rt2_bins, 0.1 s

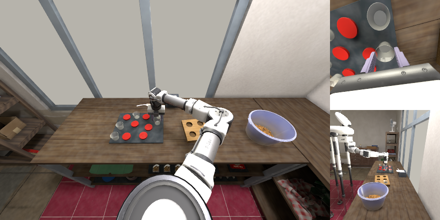R 767 49 841, 0 0 -100, -3 -100 0, 51. Base. Head -1 45. Camera 251 -1 1455, 70 -1 -71, -1 -100 0

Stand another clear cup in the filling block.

0 128 114 132 128 128 124 150 128 128 128 128 128
